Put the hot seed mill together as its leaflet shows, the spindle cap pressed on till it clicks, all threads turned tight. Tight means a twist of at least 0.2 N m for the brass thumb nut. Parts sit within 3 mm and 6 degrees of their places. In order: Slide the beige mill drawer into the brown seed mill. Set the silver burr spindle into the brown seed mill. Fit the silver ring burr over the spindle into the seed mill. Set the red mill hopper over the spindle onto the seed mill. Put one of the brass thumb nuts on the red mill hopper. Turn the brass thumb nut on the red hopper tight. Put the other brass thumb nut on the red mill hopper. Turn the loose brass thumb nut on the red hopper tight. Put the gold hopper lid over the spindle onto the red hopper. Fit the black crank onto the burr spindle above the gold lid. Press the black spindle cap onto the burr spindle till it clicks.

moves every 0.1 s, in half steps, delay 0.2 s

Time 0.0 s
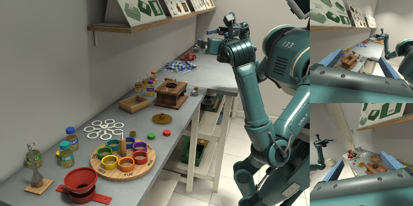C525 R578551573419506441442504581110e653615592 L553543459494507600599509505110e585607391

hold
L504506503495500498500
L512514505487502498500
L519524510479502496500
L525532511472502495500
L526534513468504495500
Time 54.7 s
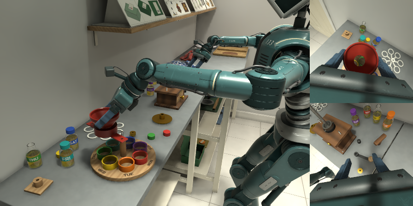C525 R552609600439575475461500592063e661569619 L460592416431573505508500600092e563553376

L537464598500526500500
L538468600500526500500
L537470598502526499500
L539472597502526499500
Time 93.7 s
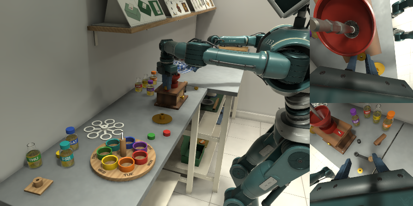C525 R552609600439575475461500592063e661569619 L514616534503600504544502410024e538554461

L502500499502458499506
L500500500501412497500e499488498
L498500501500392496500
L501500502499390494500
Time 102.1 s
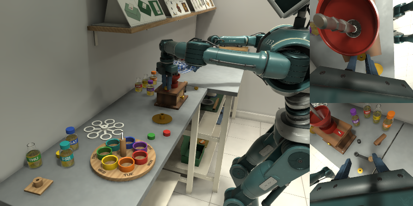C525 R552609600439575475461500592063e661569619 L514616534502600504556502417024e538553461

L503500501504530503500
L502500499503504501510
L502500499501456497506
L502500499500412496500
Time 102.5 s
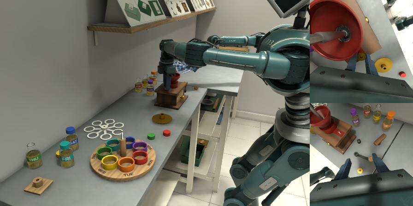C525 R552609600439575475461500592063e661569619 L514616534502600504536503407024e538553461

L498500501500392496500
L498500501499390494500
L500500500499390494500
L500500500497390495500e502490503
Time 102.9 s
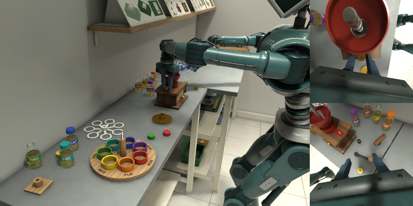C525 R552609600439575475461500592063e661569619 L514616534502600505590500456030e538553461

L500500500497390495500
L500498500498398497500
L500498500499438498500
L500500500500482500489
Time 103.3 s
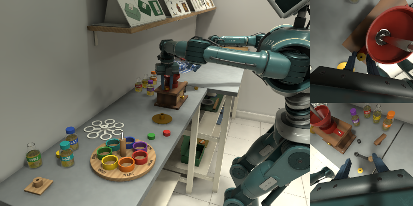C525 R552609600439575475461500592063e661569619 L514616534502600504594497535030e538551461

L500502500500520500500
L500500500501544502500
L500500500501554502500
L500500500501556502500
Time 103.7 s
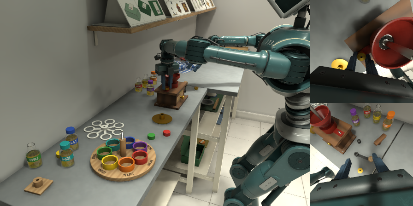C525 R552609600439575475461500592063e661569619 L514616534502600504596497528025e538551461

L500500500502554503494
L500500500502554503500
L500500500502556503500
L501500502501554502500
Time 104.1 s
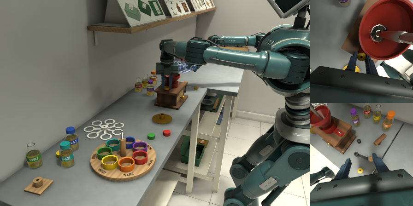C525 R552609600439575475461500592063e661569619 L514616534502600505599499487024e538552461

L500500500501540502500
L500500500501528502500
L500500500500490500500
hold
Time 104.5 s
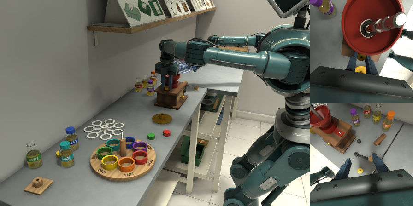C525 R552609600439575475461500592063e661569619 L514616534502600505591500459025e538553460

hold
hold
hold
L500500500500500500510
L500500500500500500506
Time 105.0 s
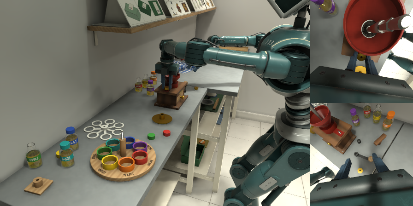C525 R552609600439575475461500592063e661569619 L514616534502600505594500466024e538553461

hold
hold
L500500500499496498500
L500500500499488498500
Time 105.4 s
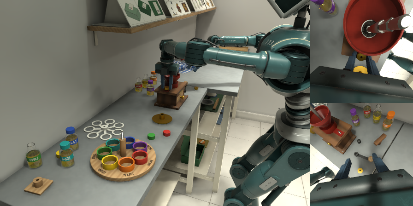C525 R552609600439575475461500592063e661569619 L514616534502600505594500466030e538553461

L500500500500480500500
L500500500500472500500
L500500500499466498500
L500500500499464498500
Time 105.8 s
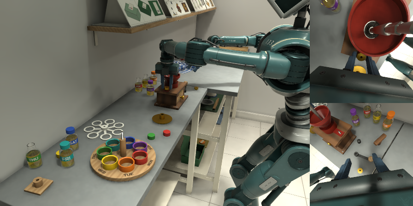C525 R552609600439575475461500592063e661569619 L514616534502600505598499480030e538553461

L500500500499464498500
L500500500499466498500
L500500500499466498500
L500500500499464498500
